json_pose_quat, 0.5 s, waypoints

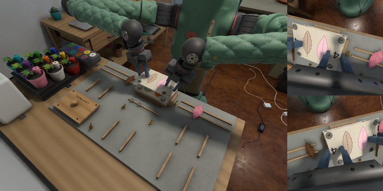R 540 -189 100, 6 27 -96, 18 94 27, 34. L 568 -41 101, -5 -26 -96, 18 95 -27, 34. Camera 1068 39 598, -60 -26 -75, -39 92 0
{"right": {"position": [0.540, -0.189, 0.100], "rotation": [0.015, 0.093, 0.986, 0.138], "gripper": 0.034}, "left": {"position": [0.568, -0.041, 0.101], "rotation": [0.011, -0.092, -0.987, 0.135], "gripper": 0.034}}

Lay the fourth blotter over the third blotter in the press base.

{"right": {"position": [0.540, -0.188, 0.095], "rotation": [0.014, 0.091, 0.986, 0.137], "gripper": 0.033}, "left": {"position": [0.566, -0.042, 0.097], "rotation": [0.011, -0.092, -0.986, 0.138], "gripper": 0.033}}
